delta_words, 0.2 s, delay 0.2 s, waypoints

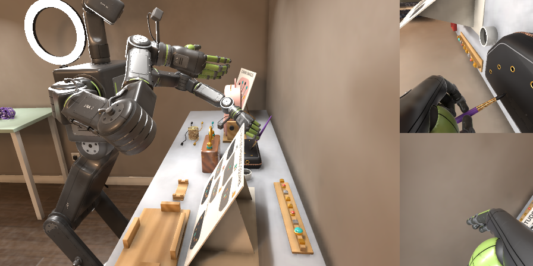R 34 68 855, 63 2 78, 71 38 -59, 96, tips 15 -12 123, 21 106 124, 4 106 125, -13 107 122, -28 104 102. L 249 458 1129, 81 57 -14, 15 3 99, 0, tips 18 -35 106, 19 -54 108, 7 -45 63, -10 -43 56, -22 -42 51. Base. Camera 577, -2 35 94, 100 5 0

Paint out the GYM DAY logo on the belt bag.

R away 1 tipaway 0 L left 3 down 1 away 5 open 1t500495498i502507495m500500501r499500500l500500500 B500500500
